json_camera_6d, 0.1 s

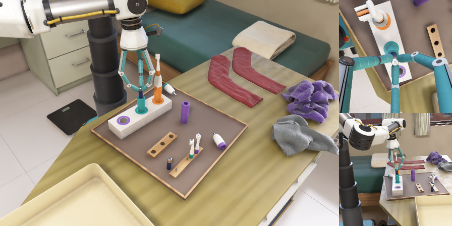R -94 -83 897, 5 78 62, -5 62 -78, 9, tips 0 -11 198, 8 5 198, -10 6 199. Camera 690, 4 -74 -67
{"arm": {"position": [-0.094, -0.083, 0.897], "rotation": [0.997, -0.014, -0.070, -0.046, 0.623, -0.781], "gripper": 0.009, "thumb": [0.000, -0.011, 0.198], "index": [0.008, 0.005, 0.198], "middle": [-0.010, 0.006, 0.199]}}

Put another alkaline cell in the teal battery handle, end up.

{"arm": {"position": [-0.094, -0.077, 0.903], "rotation": [0.997, -0.014, -0.070, -0.046, 0.623, -0.781], "gripper": 0.000, "thumb": [0.000, -0.003, 0.195], "index": [-0.004, 0.000, 0.194], "middle": [0.002, -0.002, 0.193]}}
